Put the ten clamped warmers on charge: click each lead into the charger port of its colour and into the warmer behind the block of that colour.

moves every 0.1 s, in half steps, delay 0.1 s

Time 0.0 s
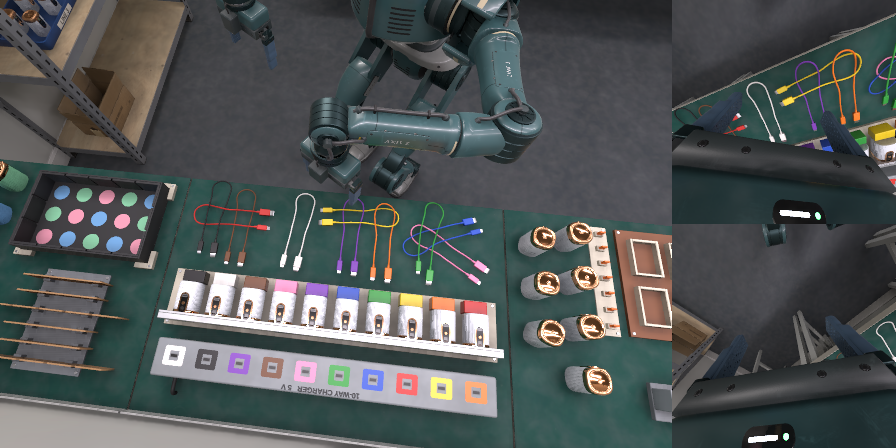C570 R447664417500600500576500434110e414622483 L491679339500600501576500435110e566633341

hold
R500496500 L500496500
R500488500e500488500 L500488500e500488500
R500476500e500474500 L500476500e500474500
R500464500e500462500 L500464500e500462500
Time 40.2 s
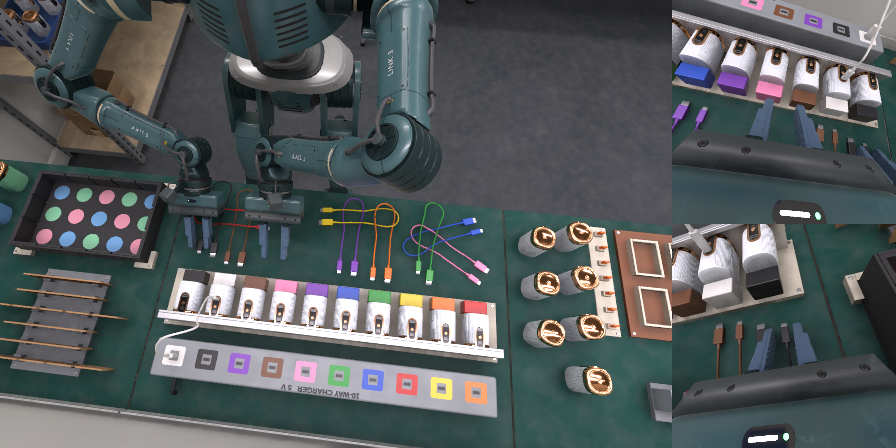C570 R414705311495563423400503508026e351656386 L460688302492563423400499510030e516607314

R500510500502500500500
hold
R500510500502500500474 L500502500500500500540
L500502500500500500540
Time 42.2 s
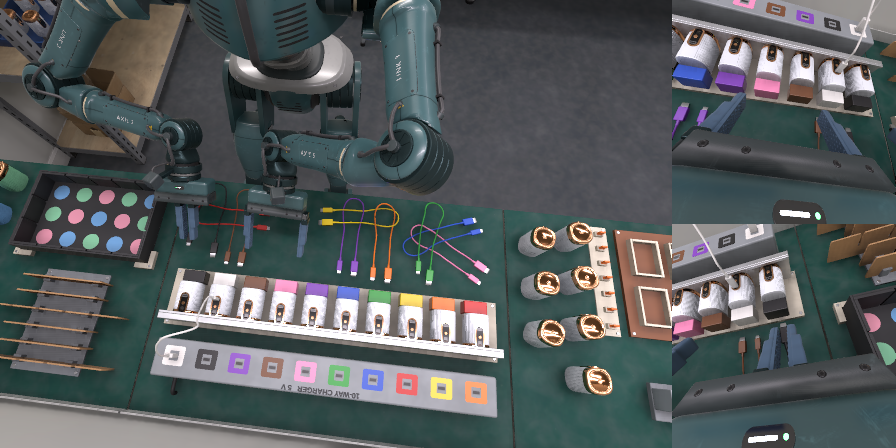C570 R415682311493564423401502511010e349652381 L460687306484562423402499519100e521610314

R503380492500506500500 L500494516500512500500e522504501
R501378478500506500500 L500494516500512500500e522508503
R500380464500506500500 L498494516500512500500e522510503
R502378466500506500500 L498494514500512500500e520506502
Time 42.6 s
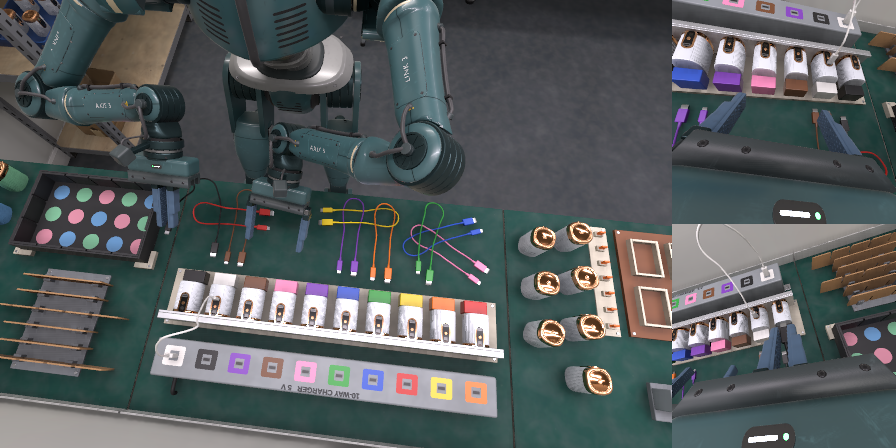C570 R415656307490564424401502515010e352647368 L460685309478562425404499528100e526611315

R502382480502506500500 L498496514500512500500e518504502
R503398494500506500500e528454429 L499494512500510500500e518504502
R504418504e501418440 L501496512500508500500e516504502
R501428508500504500500e479380451 L501496510500508502500e514504502
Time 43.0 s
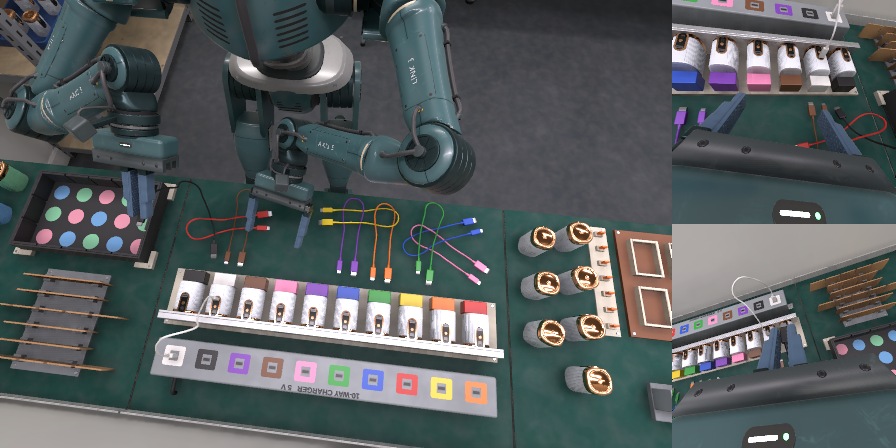C570 R416634305488564424402502518010e357636352 L460684312472562427406499535100e530612315

R501422512500504500500e474356461 L499496510500508500500e516504504
R504414519500506500500e483350472 L499496512500510500500e518506502
R504414515e492364485 L500496514500510500500e514504504
R502426498502504500500e496392498 L500494516500512500500e512494501
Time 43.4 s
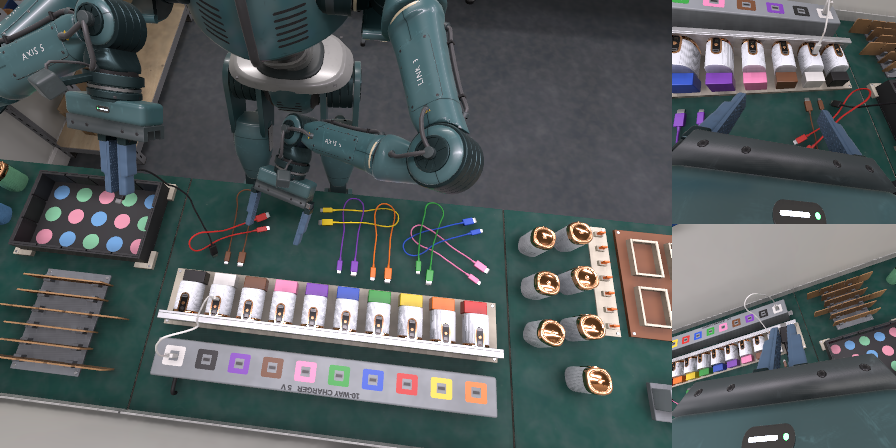C570 R416617308485564425402502521010e353606346 L460683314467562429409499541100e533613316

R500444486502504498500e500424502 L498492516500512500500e514494500
R500468480500506500500e502454502 L498494516500512500500e518500504
R500486480e504474500 L490496517500510500500e514514504
R500496480500504500500e504484500 L474502515500508500500e496522502
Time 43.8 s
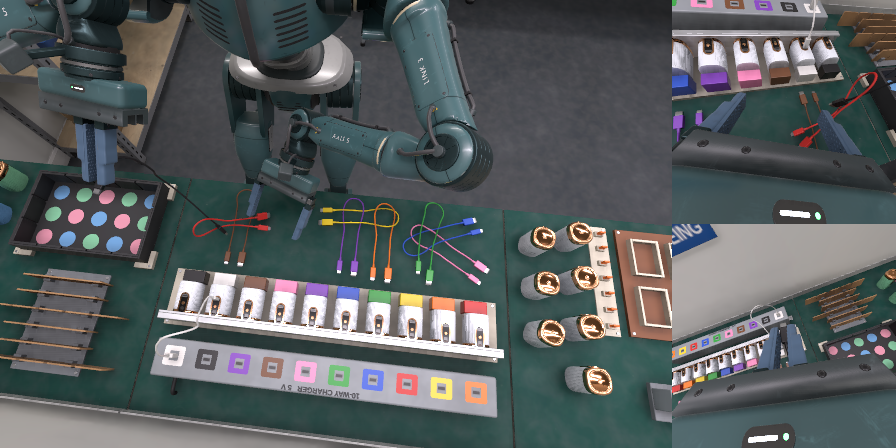C570 R416609305482565426403502525010e354594346 L459681318461562432413499549100e536613316

R499500478500506500500e504486498 L450510512500506500500
R501500478e504488498 L420518511500504500500
R500500480500504500500e504488498 L402522511
R498500482500504500500e504484500 L394524512
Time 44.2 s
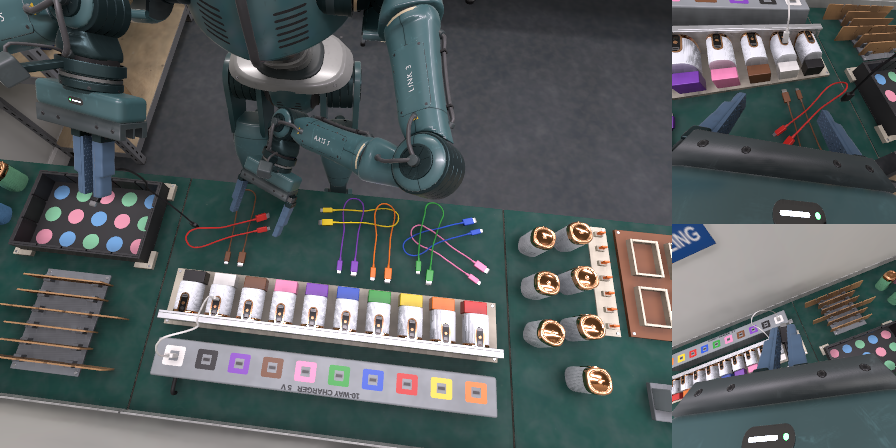C570 R416609300480565427404502528010e355591346 L444685320459562433414499551100e522620316

R500500482500504500500e502484500 L406520511
R501500488e502484502 L431516508
R501500492500502500500e502488502 L457510503
L482504502
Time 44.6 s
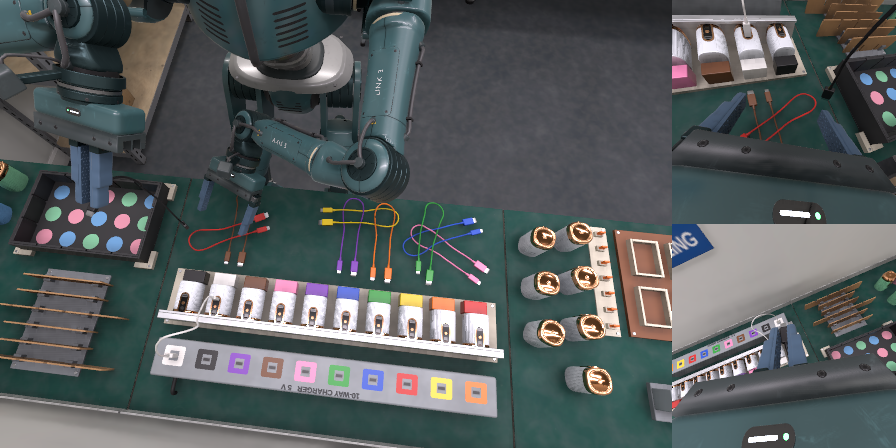C570 R416609298478565427405502530010e355588346 L428688322459562433414499551100e508625318

hold
hold
L500500500
hold
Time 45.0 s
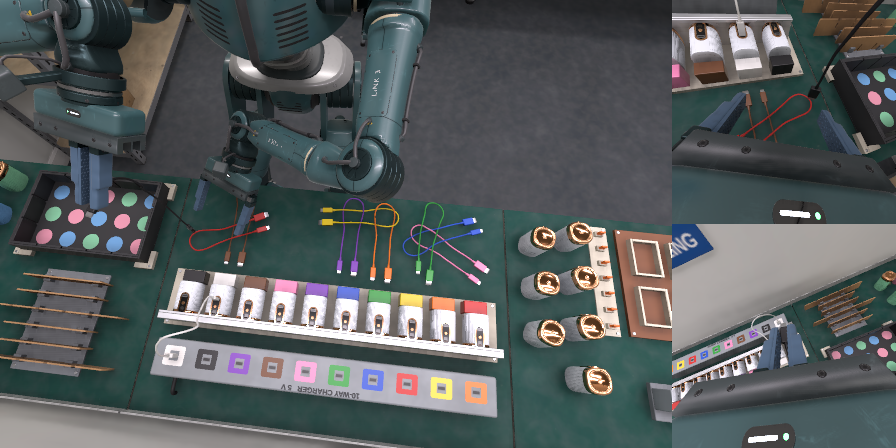C570 R416609297478565427405502531010e355588346 L428688322459562433414498551100e507626318

hold
hold
hold
hold
